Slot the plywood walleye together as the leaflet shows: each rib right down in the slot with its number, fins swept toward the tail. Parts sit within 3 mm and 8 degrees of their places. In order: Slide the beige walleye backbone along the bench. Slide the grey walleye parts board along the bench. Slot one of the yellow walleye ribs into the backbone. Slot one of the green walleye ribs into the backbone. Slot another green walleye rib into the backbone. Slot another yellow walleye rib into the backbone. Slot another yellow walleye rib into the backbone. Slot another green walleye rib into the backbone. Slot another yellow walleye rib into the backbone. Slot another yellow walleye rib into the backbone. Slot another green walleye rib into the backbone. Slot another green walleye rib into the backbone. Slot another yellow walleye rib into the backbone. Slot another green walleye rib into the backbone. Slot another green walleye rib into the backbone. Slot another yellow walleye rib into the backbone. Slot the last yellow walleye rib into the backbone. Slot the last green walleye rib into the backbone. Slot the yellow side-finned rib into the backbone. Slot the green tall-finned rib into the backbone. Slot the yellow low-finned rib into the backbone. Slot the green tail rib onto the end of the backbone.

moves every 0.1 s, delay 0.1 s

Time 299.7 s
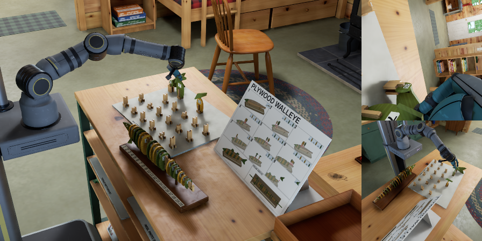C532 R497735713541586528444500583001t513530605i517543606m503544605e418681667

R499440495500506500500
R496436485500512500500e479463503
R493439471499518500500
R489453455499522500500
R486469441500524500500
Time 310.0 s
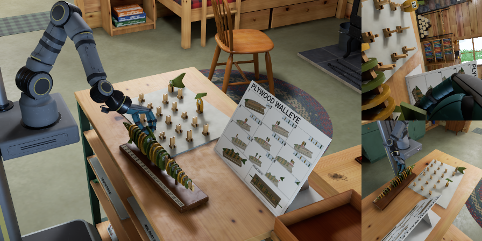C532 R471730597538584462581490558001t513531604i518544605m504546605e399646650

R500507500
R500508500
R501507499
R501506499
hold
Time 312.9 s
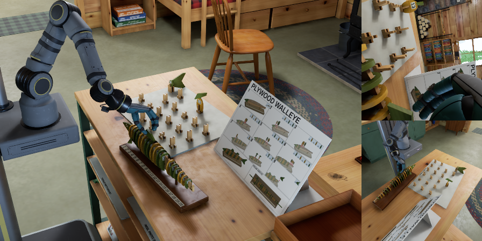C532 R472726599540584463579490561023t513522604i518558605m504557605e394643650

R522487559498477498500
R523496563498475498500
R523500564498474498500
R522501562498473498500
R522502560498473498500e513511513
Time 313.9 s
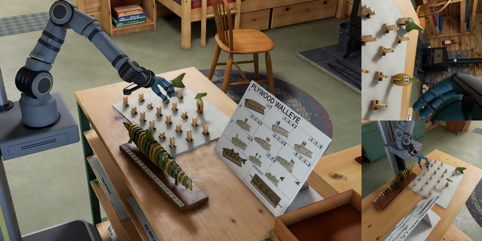C532 R490722648560580494519493598023t513521604i518558605m504557605e398648657

R521502556498474497500
R522502556498474498500e523525511
R522502557498473498500
R523503558498473498500
R523503559499474498500
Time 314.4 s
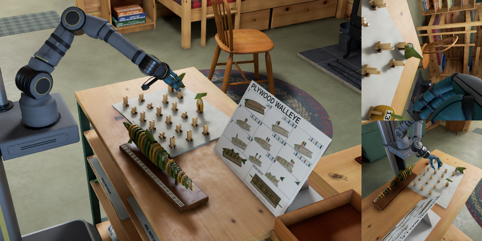C532 R498723669561578511487496599023t513521604i518558605m504557605e407658661

R524504560499474498500
R523507560499475498500
R521514554499478497500
R517522544499481498500
R511526529499485498500
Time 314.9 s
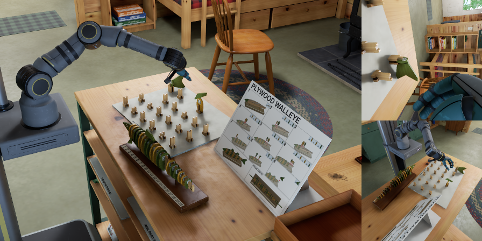C532 R507726693556577530454499589023t513521604i518558605m504557605e419673661

R507526516500489499500
R503519506500493499500
hold
hold
hold
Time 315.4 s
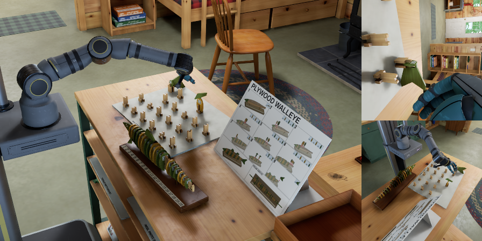C532 R509734699553577536443500582023t513521604i518558605m504557605e424682658

hold
B500499500
B501490500
B502475500
B503461500
R502500496 B503456500
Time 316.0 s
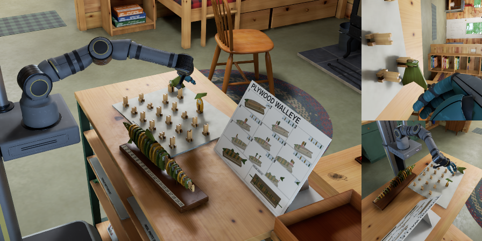C532 R511734694553577536443500582023t513521604i518558605m504557605e428682651

B503461500
B502476500
hold
hold
hold
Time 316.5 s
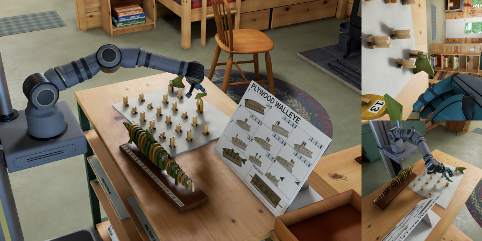C532 R518734682553577536443500582023t513521604i518558605m504557605e434682642

hold
R500501499
R500509499
R500517499
R500522498
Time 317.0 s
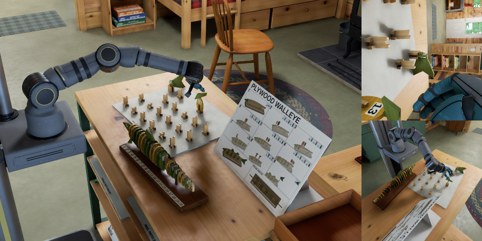C532 R518736682553577536443500582023t513521604i518558605m504557605e434683642

R500520499
R500513499
hold
hold
R500500500t500503500i500497500m500497500
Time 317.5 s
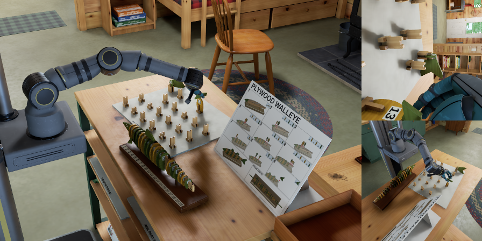C532 R518741682553577536443500582023t513521604i518558605m504557605e435685642

Rt500505500i500495500m500495500
hold
Rt500504500i500495500m500495500
Rt500504500i500495500m500495500
Rt500504500i500495500m500495500
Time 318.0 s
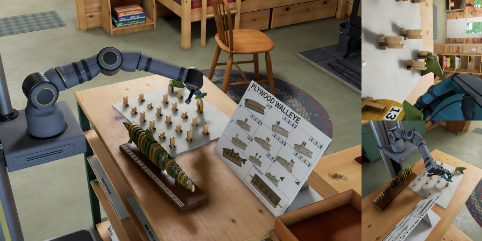C532 R518742682553577536443500582010t513527604i518551605m504550605e435685642

Rt500504500i500495500m500495500
Rt500504500i500494500m500495500
Rt500504500i500494500m500495500
Rt499500500m500499500
Rt500505498i499497498m500499499
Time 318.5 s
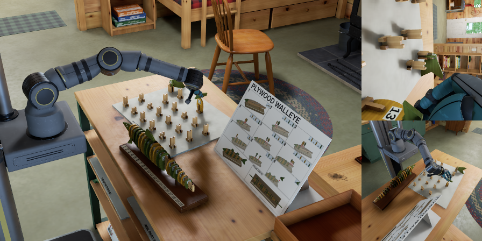C532 R518741682553577536443500582003t513529605i518545606m504546606e435685642

Rt501510496i499495497m500498498
Rt502514495i499494497m500497498
hold
Ri499492497m500496498
Rt501511496
hold
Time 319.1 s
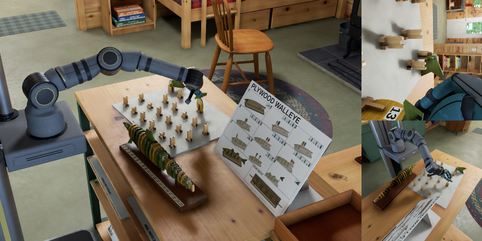C532 R518742682553577536443500582001t513532604i517546605m504546605e435685642

hold
R500487499
R500472499
R499453498500503500500
R498442496500507500500
R495437487500513500500e476455509
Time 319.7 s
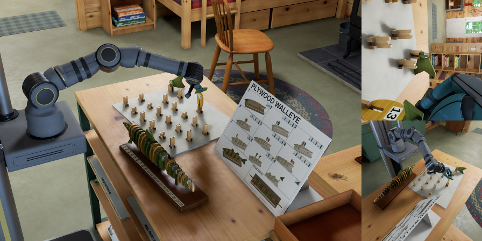C532 R518728681554577534447500585001t513532604i517546605m504546605e433679642

R492439474500518500500e468450509
R488452458500522500500e463449507
R484467445500524500500e462452502
R481482437500525500500e464457499
R481492434500525500500
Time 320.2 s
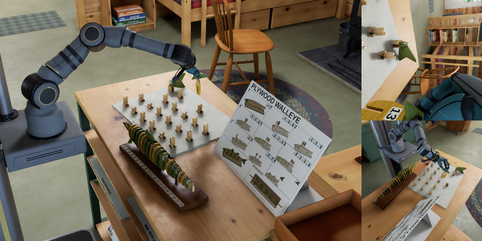C532 R514712666562576519471500596001t513532604i517546605m504546605e419659644

R481497434500526500500
R482500436500526501500
R482500437500526501500
R483500438499526501500e477481491
R483499438499526501500e479483491
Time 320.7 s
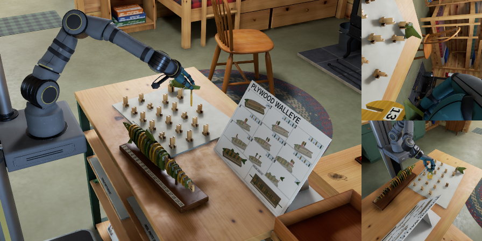C532 R507712640564576497506500600001t513532604i517546605m504546605e408648640

R483499438499526501500e481486492
R483499438500525501500
R484500438500525500500
R484500437500526500500
R484500437499526500500e489493493
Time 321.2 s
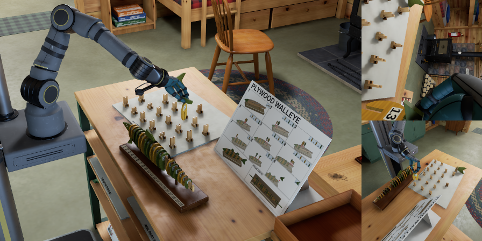C532 R500711615559577475539500592001t513532604i517546605m504546605e402643636

R483499435499526501500e493495494
R483499434499526501500e497497495
R483499433500525501500e501498495
R483500434500524500500e505500495
R485502440500520500500
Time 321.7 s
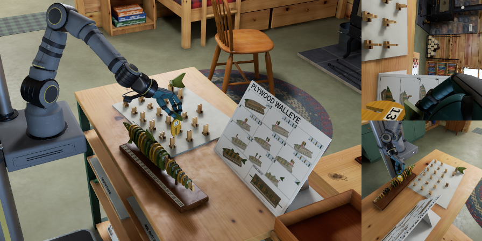C532 R492711586545577455570500571001t513532604i517546605m504546605e400641634

R487504447499517500500
R490508460499513500500
R493511472499510500500
R496510484500507500500
hold
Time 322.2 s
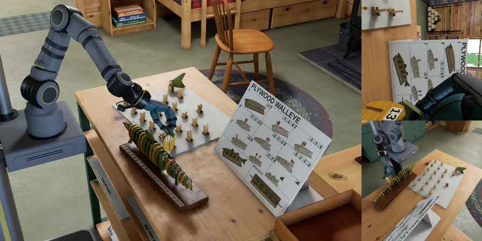C532 R488715572538577448581500559001t513532604i517546605m504546605e404642632

hold
hold
hold
Rt500511497
hold
R502500501
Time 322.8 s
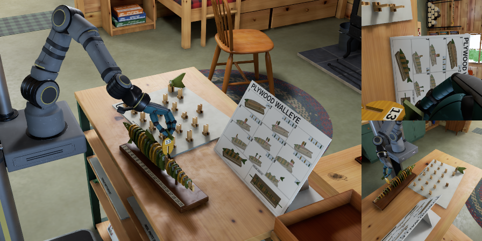C532 R488715572537577448581500558001t512532604i517546605m504546605e405643632

hold
hold
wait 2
R500501500
R500503500
R499505500
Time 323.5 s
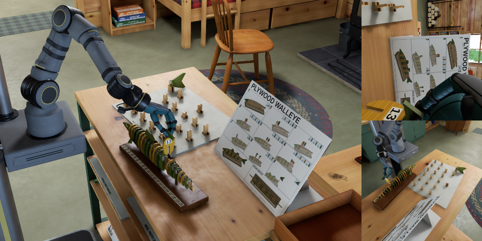C532 R489715572537577448581500558001t512532604i517546605m504546605e405643632

R499507500501499500500
R499508500
R499508500
R499508500501500500500
R499508500
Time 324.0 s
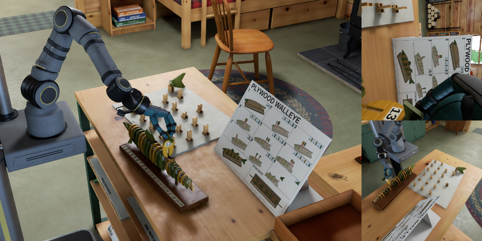C532 R488718572538577449581500559001t512532604i517546605m504546605e406643631

R500508500
R501507500
R501507500
R500507500
R500507500
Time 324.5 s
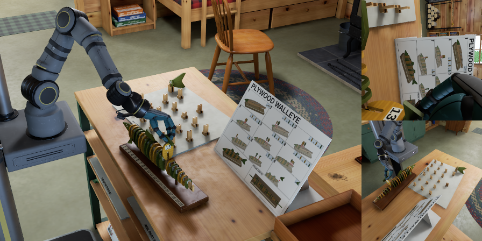C532 R488721572538578449581499559001t512532604i517546605m504546605e408644631

R500508500
R501508500
R500508500
R500506500
R500504500
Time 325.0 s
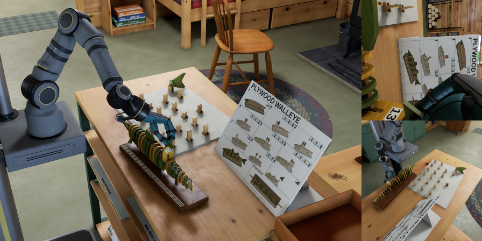C532 R488724572538577449581499559001t512532604i517546605m504546605e410646632

hold
hold
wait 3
R501502499501500500500
R501504499
R502505499
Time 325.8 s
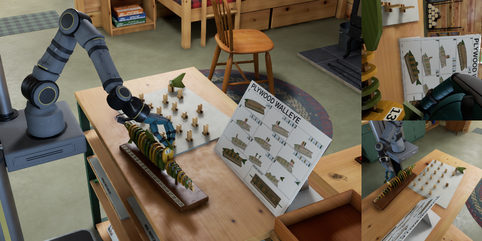C532 R488725572538578449581499559001t512532604i517546605m504546605e411646631

R501505500501501500500
R501505500
R500505500
R501505500
R501505500
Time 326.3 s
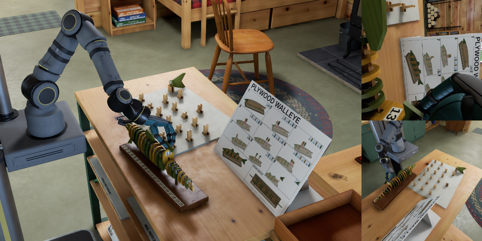C532 R488727572537578450581498558001t512532604i517546605m504546605e413647632

R501505500
R500505500
R500505500
R500506500
R500506500
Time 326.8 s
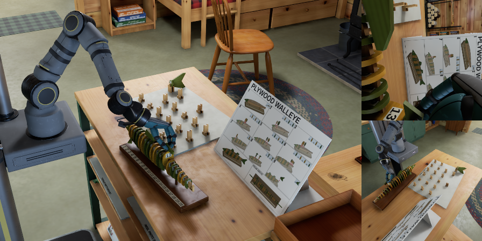C532 R488729572537578450582498558001t512532604i517545605m504546605e414648632

R500507500
R500507500
R500507500t501512496m500497499
R500507500
R501506500
